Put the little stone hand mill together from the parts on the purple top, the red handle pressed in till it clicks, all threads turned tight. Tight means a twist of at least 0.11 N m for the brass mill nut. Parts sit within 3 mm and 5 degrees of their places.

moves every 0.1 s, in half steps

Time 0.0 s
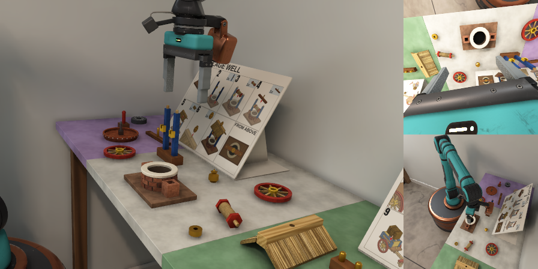C517 R493542456500600500437500578110

R497498499500500500469
R495498511
R489500527
R479506561500498500500
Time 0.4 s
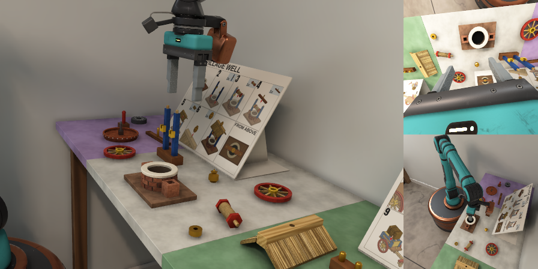C517 R493542458500600500437500578079

R466512596500494500500
R456516624500492500500
R449520641500490500500
R445524649502488499500
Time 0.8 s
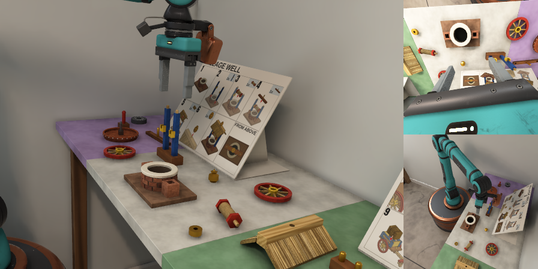C517 R486546479499600499434500575079

R443526650502486499500
R440528650502488499500
R440528650502490499500
R440528650503498501500
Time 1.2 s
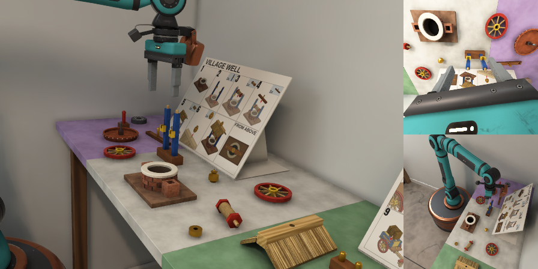C517 R477551505500600499429501570079

R440528650503506501500
R440528650503520501500
R440530650502534499500
R441530652502552499500
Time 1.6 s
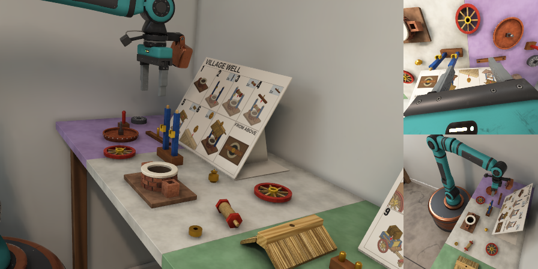C517 R467556530500600499438501579079

R443530650502570499500
R446536651503570501500
R449544649503558501500
R453552648503534501500
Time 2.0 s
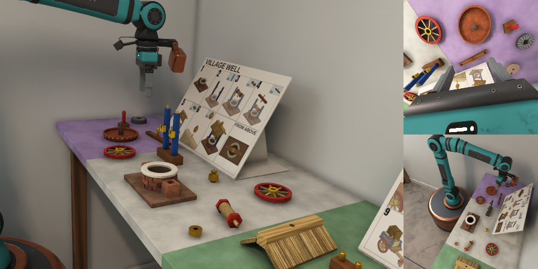C517 R459563556500600499471501596079

R457560646501512502500
R458564645503490501500
R462570642503474501500
R464572639503462501500
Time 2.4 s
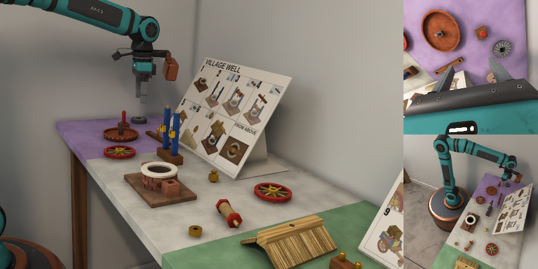C517 R453572577500600499468501595079

R466572635501454502500
R470564620501454502500
R477554598501458502500
R484538569503468501500
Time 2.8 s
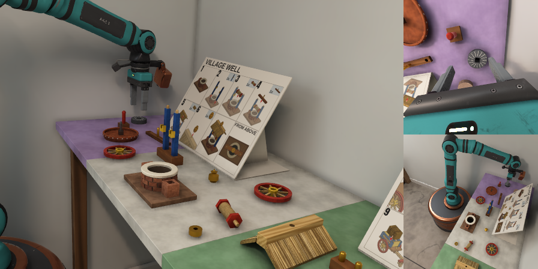C517 R448585600500600499443501582079

R490524546503478501500
R494512526502488499500
R497506514502494499500
hold
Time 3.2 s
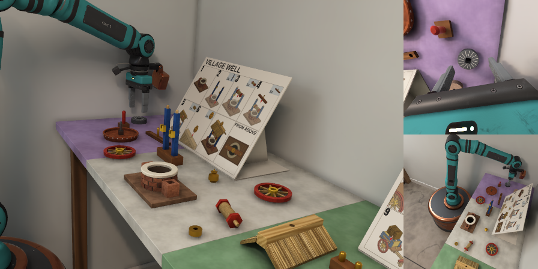C517 R447587605500600500437500577079

R500500500
hold
hold
R499498498500498500500
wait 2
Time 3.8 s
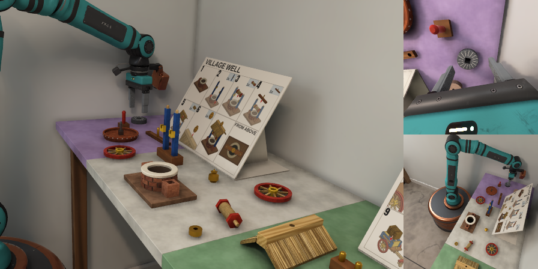C517 R447588605500600500436500576079

hold
hold
hold
R501494497
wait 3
R499500496
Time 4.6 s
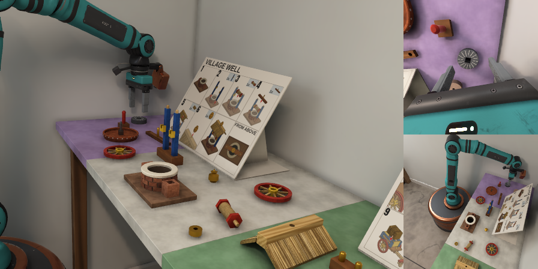C517 R447587605500600500436500576079

R503512493
R506526491500500500491
R508544490
R506550491
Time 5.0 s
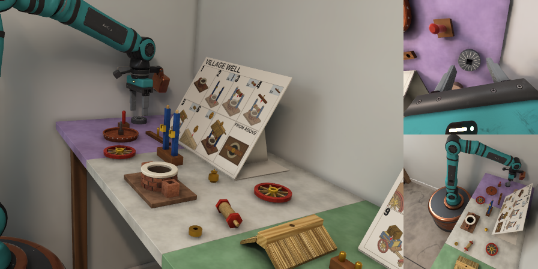C517 R448591604500600500436500576070

R504544492
R502530496
R501518497
R499510498
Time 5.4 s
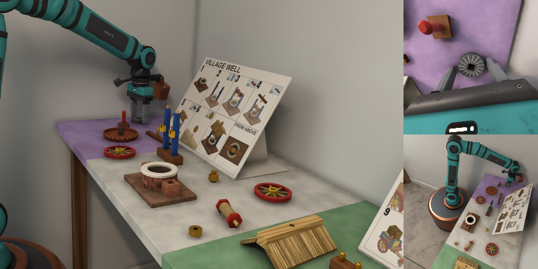C517 R449598603500600500436500577070

hold
hold
R499498498500500500460
R499498498500500500460
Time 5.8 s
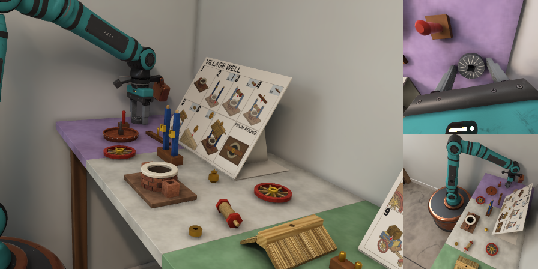C517 R449598603500600500436500576065

R499498498500500500460
R499498498500500500490
R499498498500500500490
R499498498501500502490
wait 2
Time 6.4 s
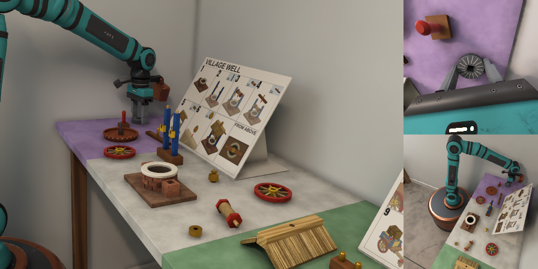C517 R449598603500600500436500576057

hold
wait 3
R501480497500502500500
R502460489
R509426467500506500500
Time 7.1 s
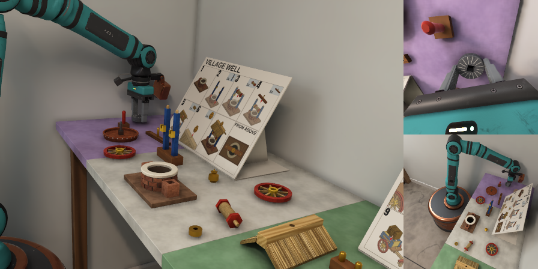C517 R449595603500600500436500577057

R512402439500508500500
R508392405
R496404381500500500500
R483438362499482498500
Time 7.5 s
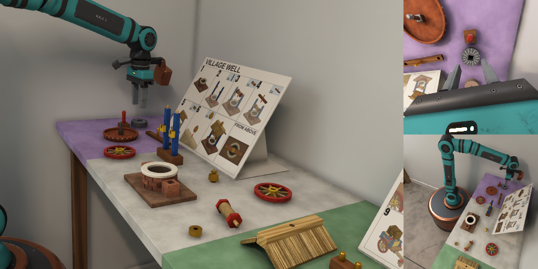C517 R450579587499600500438499579047

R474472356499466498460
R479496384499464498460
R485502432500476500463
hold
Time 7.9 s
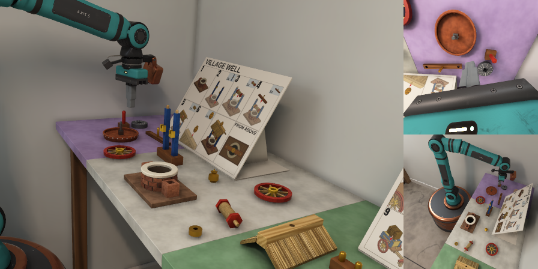C517 R446577569500600501425500566000

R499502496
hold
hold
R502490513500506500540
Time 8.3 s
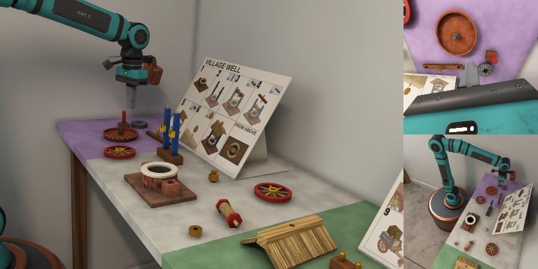C517 R446578569500600500425500566000

R505488533500516500540
R508502565500530500540
R510526585500540500540
R513548586500538500538
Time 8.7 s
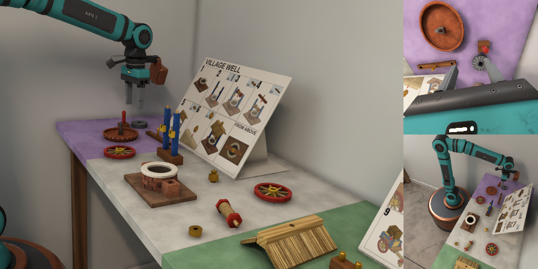C517 R448579580500600500438500578072

R514558570500532500500
R512550545500520500500
R509534528500512500500
R505518514502506499500
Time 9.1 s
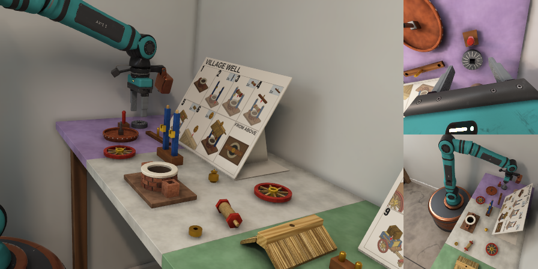C517 R450587588500600499447500585079

R503510508502504499500
hold
hold
hold
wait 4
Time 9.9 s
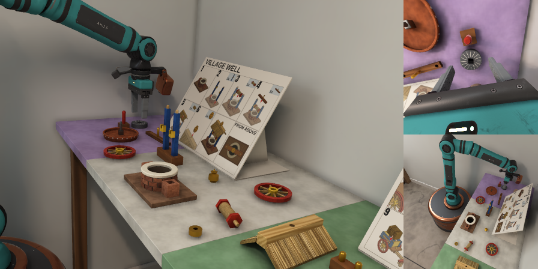C517 R451588589500600500449500586079

R499512498500500500491
R502526499
R502542499
R502548499
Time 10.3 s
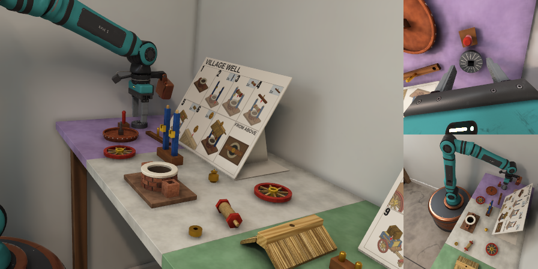C517 R451592589500600500449500586070

R500540500
R500528500
R500516500
hold
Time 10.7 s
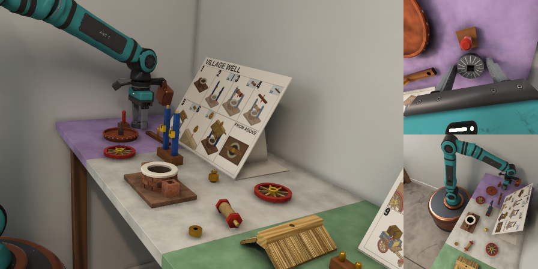C517 R451598589500600500449500586070

R499502498
hold
R499498498500500500460
R499498498500500500460
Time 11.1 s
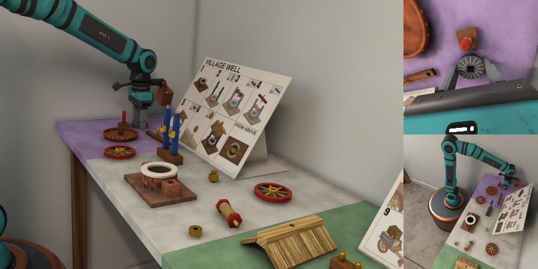C517 R451599589500600500449500586057

R499498498500500500460
R501498497500500500490
R499498498500500500490
R499498498500500500490
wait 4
R501484497
R502468492500496500500
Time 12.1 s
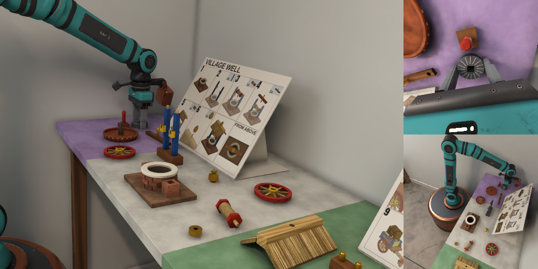C517 R451599589500600500449500586057

R507440476500486500500
R511420452500476500500
R505410426500472500500
R494414407500474500500
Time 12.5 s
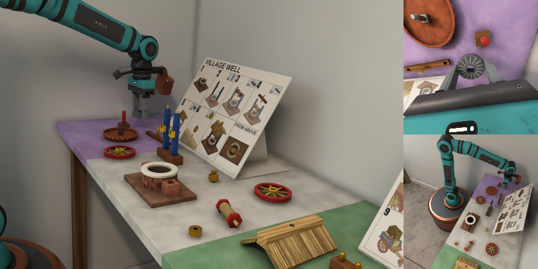C517 R452586581500600500438500578057

R476436398500482500500
R464458398500488500500
R463480411500490500500
R474490430500488500500
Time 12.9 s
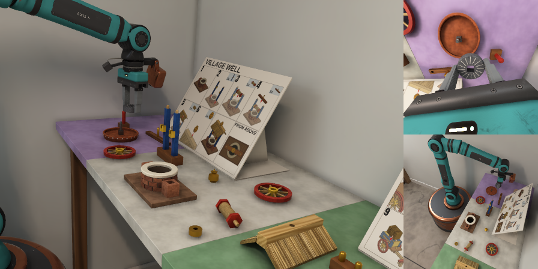C517 R447579565500600501432500573057

R488500450498488501500
R496502466498490501500
R498506479500492500500
R499504488
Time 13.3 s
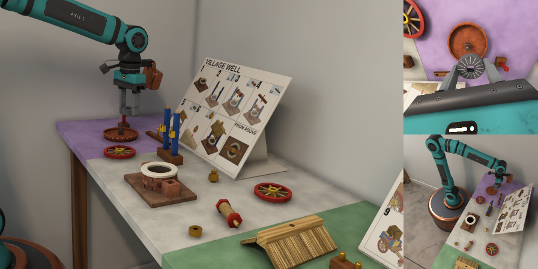C517 R446580559500600500427500569057

hold
hold
hold
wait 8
R488506489500498500500
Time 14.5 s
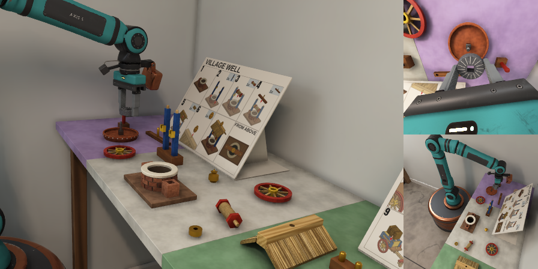C517 R446580559500600500427500568057

R479514480
R471526471
R472534470500498500500
R480544477
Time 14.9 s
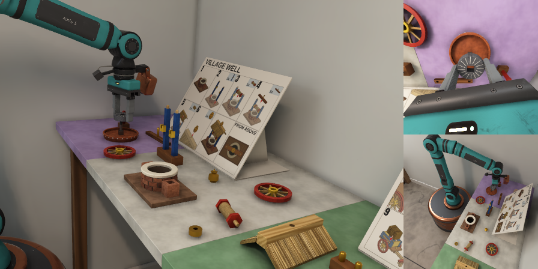C517 R442584555500600501426500568057

R489548488
R495542496
R499532498
R499520498
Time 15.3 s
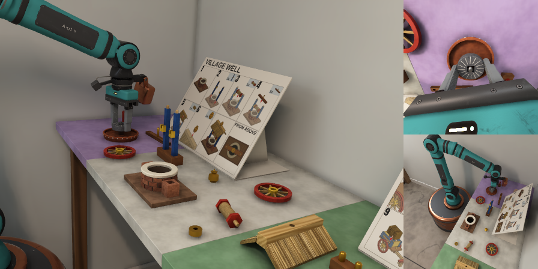C517 R441592554500600500426500567057

R499516498
R497518499
R497518499
R499516498
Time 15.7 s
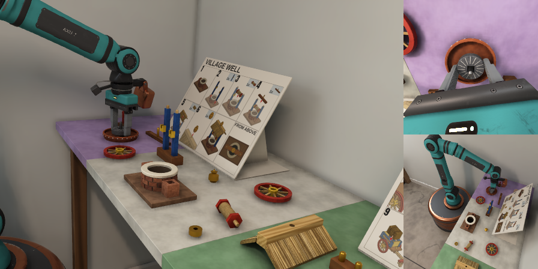C517 R441595554500600500426500567057

R499510498
hold
hold
R500500500500500500514
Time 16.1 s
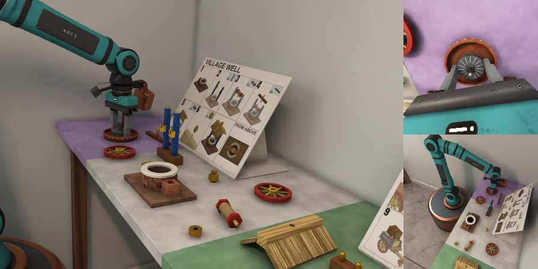C517 R441596554500600500426500567057

hold
hold
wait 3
R497482499
R501464502500498500508
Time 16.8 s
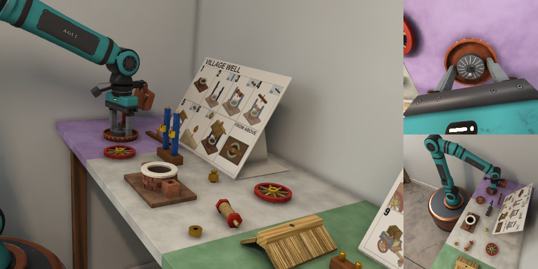C517 R441597554500600500426500567071

R512438514500488500500
R528420534500476500500
R548418564500458500500
R566424593500444500500
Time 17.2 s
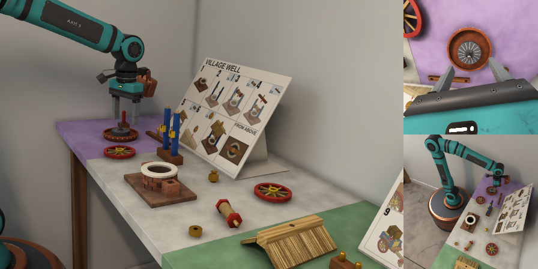C517 R445585559500600500419500558079

R577442612500446500500
R581462626500464500500
R579486630500504500500
R578510631500544500500
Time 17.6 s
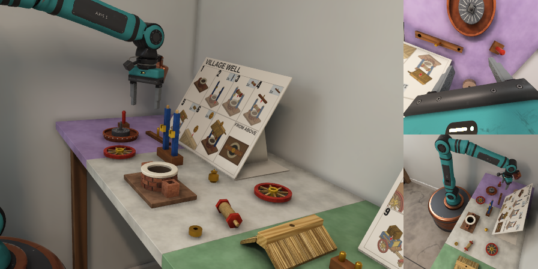C517 R459577579500600500408500538079

R576534622502564499500
R577548610502566499500
R568550585502554499500
R556544564502542499500
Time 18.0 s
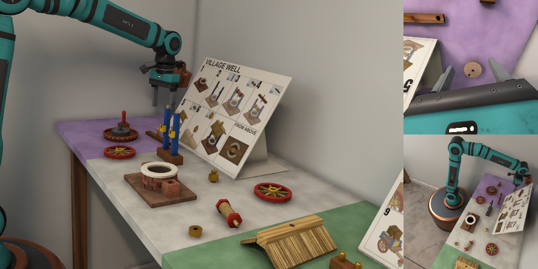C517 R472584598500600500427500569079

R537530540502526499500
R524518525502516499500
R513510513
R507506507500504500500
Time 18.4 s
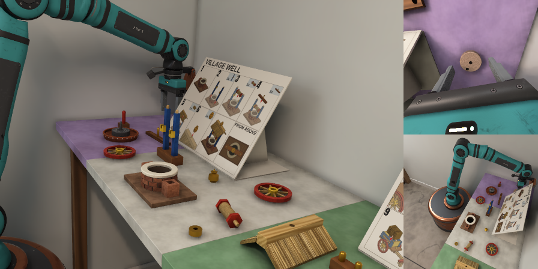C517 R478588604500600500436500577079

R502502503500502500500
R500498500
hold
hold
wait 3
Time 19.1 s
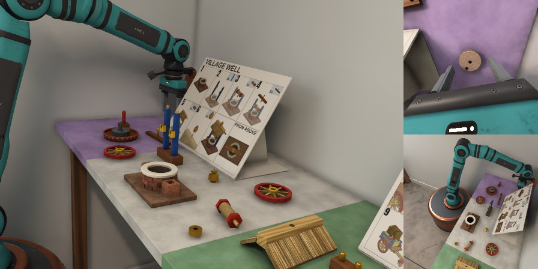C517 R478589604500600500437500578079

R499510498500500500491
R502526499
R503540501
R504544499
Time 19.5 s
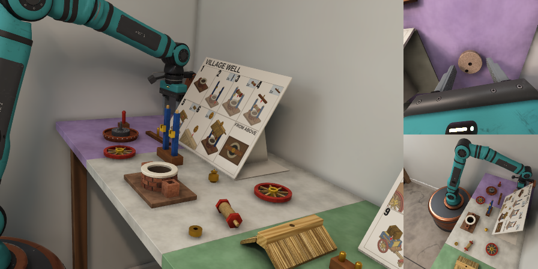C517 R479594605500600500437500578070

R502538499
R502528499
R501514497
R501508497
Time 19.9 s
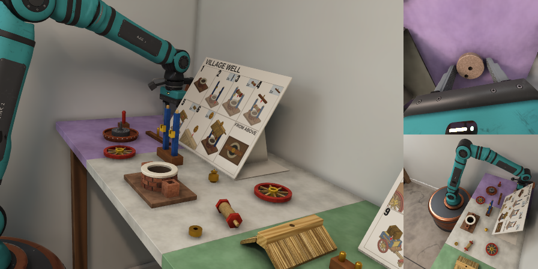C517 R479598605500600500437500578070

hold
hold
hold
R499496498500500500460
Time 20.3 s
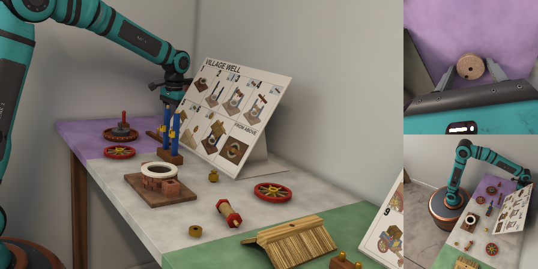C517 R479599604500600500437500578070

R499496498500500500460
R499496498500500500460
R499498498500500500490
R499498498502500499490
R499498498502500499490
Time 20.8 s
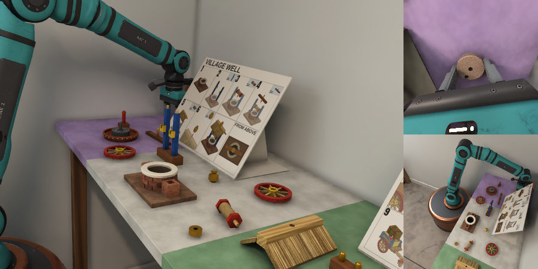C517 R479599604500600500437500578057

hold
hold
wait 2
R498482497500498500500
R492462491500492500500
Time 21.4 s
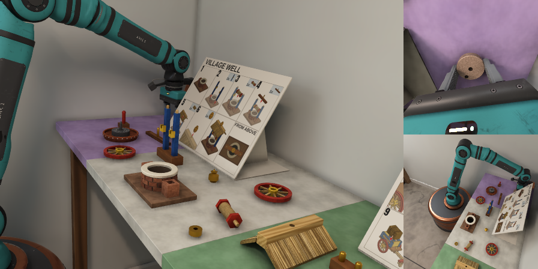C517 R479598604500600500437500577057

R476432473500470500500
R455412451500450500500
R432398435500458500500
R415396425500484500500
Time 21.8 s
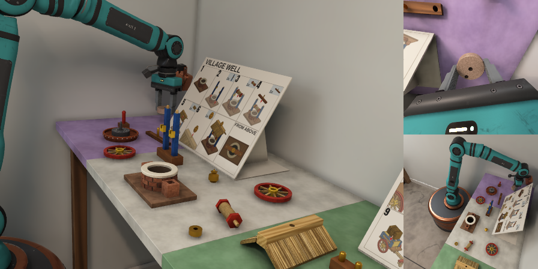C517 R473586598500600500422500563057

R405406417500534500500
R405420407500576500500
R419444386498606501500
R439470368498616501500
